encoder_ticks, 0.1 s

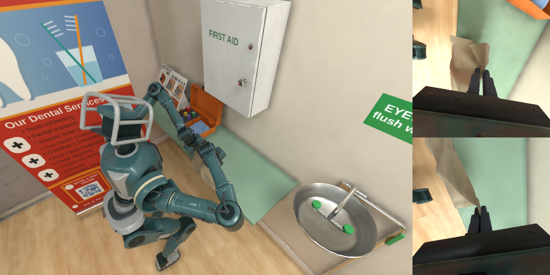R joints 111 61 -95 133 -96 81 -17, 405 -195 130, 43 7 -90, 90 0 43, 2. L joints 124 6 -109 113 91 -71 15, 393 -32 105, 43 1 -90, 90 0 43, 8. Torso joints 264. Base. Camera -4 -684 935, 41 60 -69, 81 -59 -4
3314,2740,962,3565,953,2967,1853,2,3459,2122,810,3336,3086,1245,2219,8,264,0,0,2048

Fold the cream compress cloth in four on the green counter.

3291,2737,947,3556,882,2938,1855,0,3462,2110,778,3335,3029,1265,2246,5,265,0,0,2048
